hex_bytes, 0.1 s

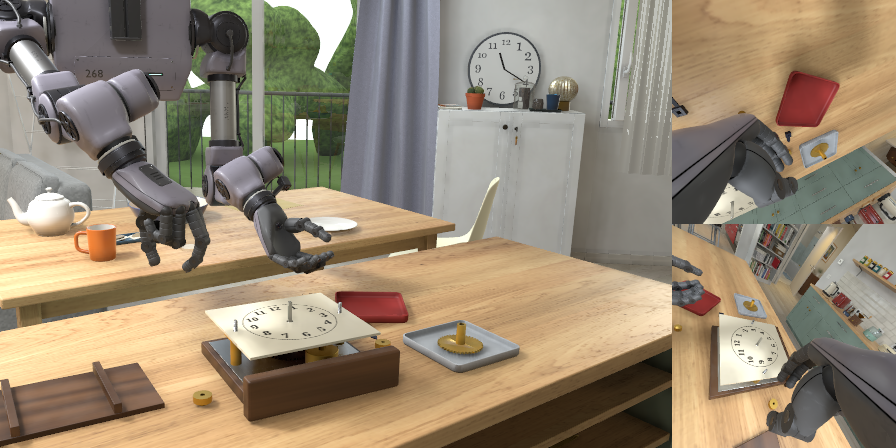R -222 270 901, 0 100 0, 97 0 -25, 40, tips 15 19 124, 23 74 125, 5 74 125, -11 40 66, -27 38 59. L -13 314 1144, 80 -5 -60, -4 -100 3, 16, tips 15 -31 124, 22 -62 125, 5 -62 125, -12 -63 122, -32 -64 109. Base. Camera 1301, 1 23 97, 100 -2 0

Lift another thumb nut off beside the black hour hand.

7FE8048007FF800807963800800800800800800800800800800800800800800800800800800800800800D5B8008008008008008008008008008008008008008008007F77E77BC
